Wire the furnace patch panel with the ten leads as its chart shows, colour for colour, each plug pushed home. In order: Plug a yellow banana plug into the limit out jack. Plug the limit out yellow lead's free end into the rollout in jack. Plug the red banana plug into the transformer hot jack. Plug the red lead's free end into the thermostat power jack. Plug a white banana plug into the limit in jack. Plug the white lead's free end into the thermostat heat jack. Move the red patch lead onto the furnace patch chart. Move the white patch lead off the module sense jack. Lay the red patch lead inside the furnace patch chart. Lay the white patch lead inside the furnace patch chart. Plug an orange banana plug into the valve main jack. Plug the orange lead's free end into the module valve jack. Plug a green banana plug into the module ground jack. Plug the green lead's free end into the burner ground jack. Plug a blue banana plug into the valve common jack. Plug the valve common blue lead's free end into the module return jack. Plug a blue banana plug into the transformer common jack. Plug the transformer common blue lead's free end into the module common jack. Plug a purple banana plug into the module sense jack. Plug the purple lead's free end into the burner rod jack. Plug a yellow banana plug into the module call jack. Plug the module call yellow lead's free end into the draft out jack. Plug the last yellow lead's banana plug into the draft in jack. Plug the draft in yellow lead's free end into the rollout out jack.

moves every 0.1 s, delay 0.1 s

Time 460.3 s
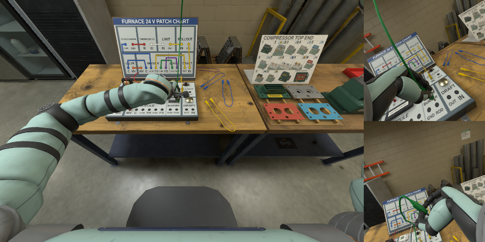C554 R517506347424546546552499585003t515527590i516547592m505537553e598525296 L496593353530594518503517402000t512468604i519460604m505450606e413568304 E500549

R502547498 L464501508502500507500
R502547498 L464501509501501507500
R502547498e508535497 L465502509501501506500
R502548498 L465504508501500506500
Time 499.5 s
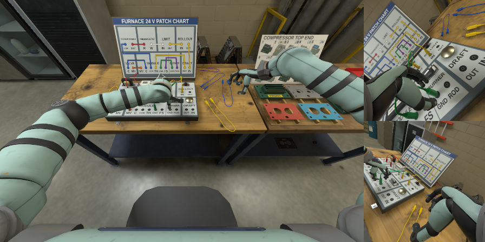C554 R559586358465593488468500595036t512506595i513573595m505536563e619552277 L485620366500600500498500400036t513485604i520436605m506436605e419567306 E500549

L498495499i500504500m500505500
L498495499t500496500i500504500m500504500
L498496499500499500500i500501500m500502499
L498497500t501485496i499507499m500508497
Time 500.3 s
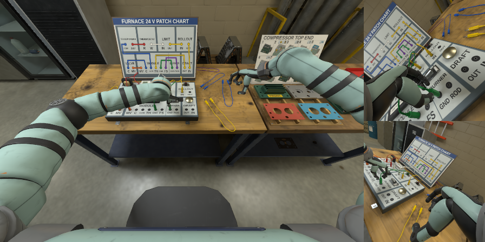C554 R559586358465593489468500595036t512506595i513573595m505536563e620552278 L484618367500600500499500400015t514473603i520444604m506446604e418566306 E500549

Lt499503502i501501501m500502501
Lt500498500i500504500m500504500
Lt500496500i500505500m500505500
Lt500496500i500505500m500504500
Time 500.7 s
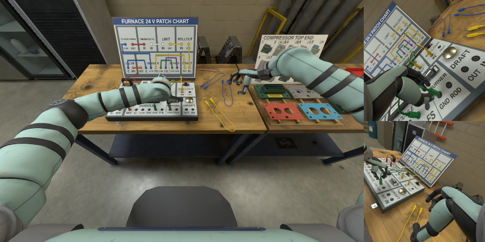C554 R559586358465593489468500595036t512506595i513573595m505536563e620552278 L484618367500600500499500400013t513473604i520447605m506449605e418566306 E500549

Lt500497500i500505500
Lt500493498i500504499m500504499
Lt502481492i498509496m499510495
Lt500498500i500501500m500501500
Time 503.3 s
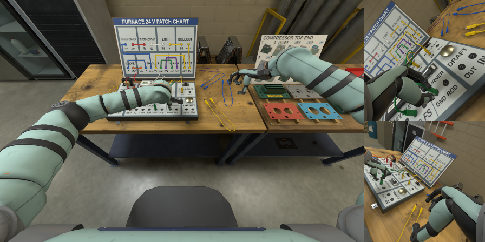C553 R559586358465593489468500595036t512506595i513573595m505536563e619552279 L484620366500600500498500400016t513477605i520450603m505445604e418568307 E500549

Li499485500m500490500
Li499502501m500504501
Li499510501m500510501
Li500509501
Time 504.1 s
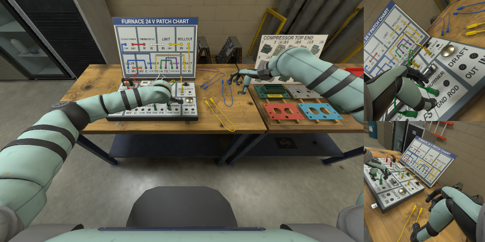C554 R559586358465593489468500595036t512506595i513573595m505536563e620552278 L484620366500600500498500400037t512485604i520436605m505436605e418568306 E500549

hold
hold
R500499499501499499500 L499495498
R502500501501498498500 L499490499
R504500503502496497500 L499481499
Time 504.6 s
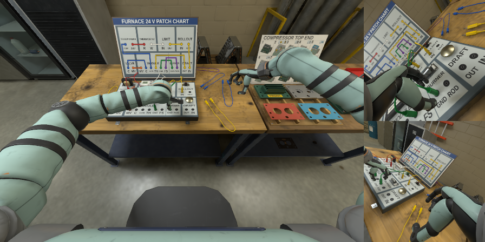C554 R559586358466593489467499595036t512506595i513573595m505536563e620552278 L484620366500600500498500400036t512485604i520436605m505436605e418568306 E500549

R505501504503493496500 L499473499
R507502505504492494500 L498467497
R508503506504491493500 L495464495501500498500i500499500
R509502506504490493500 L490466490502500496500
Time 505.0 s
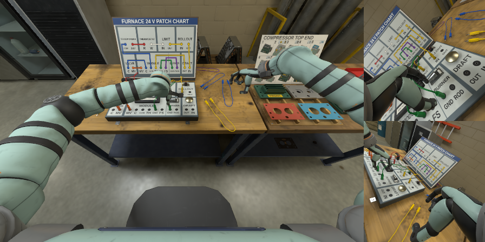C554 R562588360473596490459498591036t512506595i513573595m505536563e618553279 L484609366500600500498500400036t512485604i520436605m505436605e417562307 E500549

R509502506505490493500 L484470485503500494500e474485492
R509503505505491493500 L476475478504499492500e464489484
R509503505505491492500 L471480472504499489500
R508502506505490492500 L467485468505499487500
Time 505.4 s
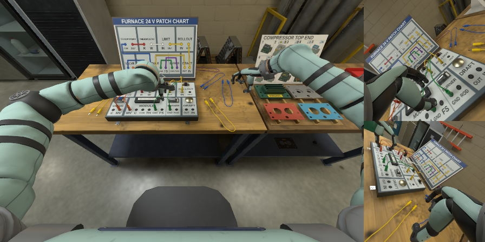C554 R567590363484598493445497584036t512506595i513573595m505536563e617555281 L477596360509599505499506400037t512485604i520436605m505436605e404556303 E500549

R508502506504491493500 L465488466506499487500
R508502505504492494500 L467490469505499488500
R508502504504493495500 L472492474504500489500
R506502503502495496500 L481495481503500492500
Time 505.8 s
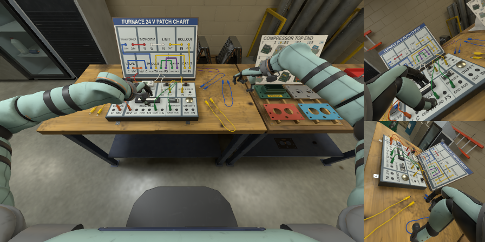C554 R572592367495600498434499575036t512506595i513573595m505536563e615556283 L464591347528595514503514401037t512485604i520436605m505436605e384555287 E500549

R503501501501497497500 L489497488501500495500
L495498494500500498500
R501499500
hold
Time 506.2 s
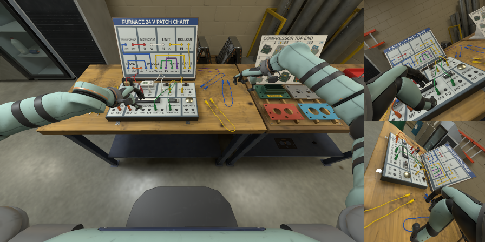C554 R573593368500600500429500571036t512506595i513573595m505536563e614556284 L458589342536592517504517401037t512485604i520436605m505436605e376554277 E500549

hold
hold
B506503500
B515509500
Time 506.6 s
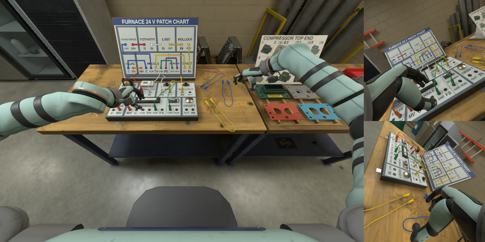C553 R574593368500600500430500571036t512506595i513573595m505536563e614556284 L458589342536592517504517401037t512485604i520436605m505436605e376554277 E500549

B526515500
B536519501
B543524501
B549527501
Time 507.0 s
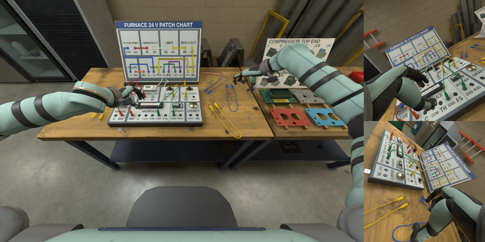C553 R573593369500600500430500571036t512506595i513573595m505536563e615557283 L457589343535592517504517401037t512485604i520436605m505436605e377554276 E500549

R499498499 B553529501
B554530501
B553530500
B550528500
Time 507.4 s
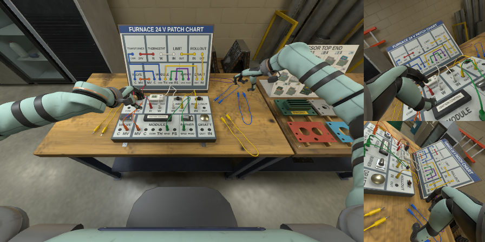C554 R574593368500600500430500571036t512506595i513573595m505536563e616556281 L458589342536592517504516401037t512485604i520436605m505436605e378554274 E500549

B544524501
B537520501
B528515501
B518510500
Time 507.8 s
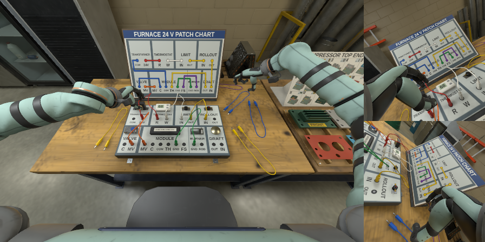C554 R574593367500600499430501571036t512506595i513573595m505536563e616556281 L458589341536592516504516401037t512485604i520436605m505436605e378553274 E500549

hold
hold
hold
hold
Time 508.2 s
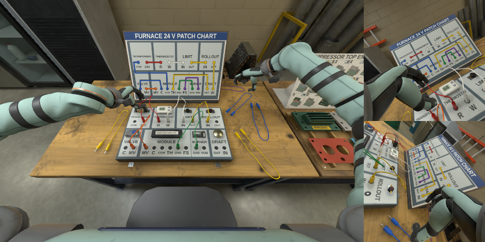C554 R574592367500600500430500571036t512506595i513573595m505536563e615556283 L458589341536592517504517401037t512485604i520436605m505436605e376553277 E500549

hold
hold
hold
hold
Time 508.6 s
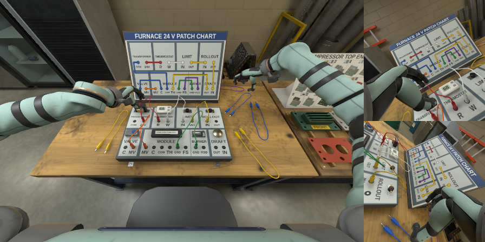C554 R574593368500600500430500571036t512506595i513573595m505536563e614556284 L458589342536592517504516401037t512485604i520436605m505436605e376554277 E500549

hold
hold
R501509498
R502520496
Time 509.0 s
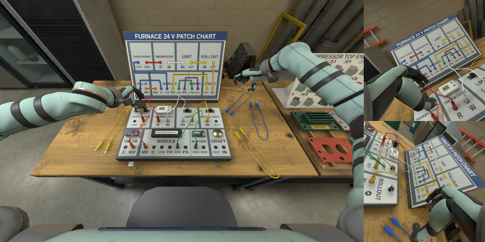C553 R574593368500600500430500571036t512506595i513573595m505536563e614556284 L458589342536592517504516401037t512485604i520436605m505436605e376554278 E500549

R504531494
R505540492500501500500
R506544491
R506544491
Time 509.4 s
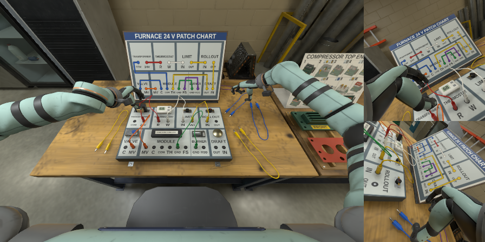C554 R576609365500600500430500572036t512506595i513573595m505536563e615563281 L458589342536592517504516401037t512485604i520436605m505436605e376554277 E500549

R506543492501501500500
R505541493
R504535494
R503528495
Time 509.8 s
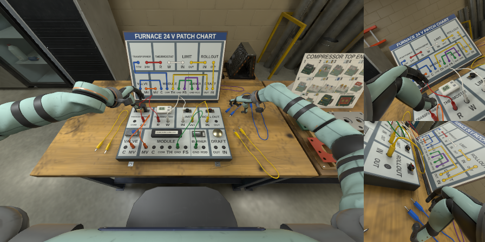C554 R578629362499600500431500572036t512506595i513573595m505536563e614573278 L458589342536592517504516401037t512485604i520436605m505436605e376554277 E500549

R501521497
R500516498
R500511499
R500507499t500502498i500498497
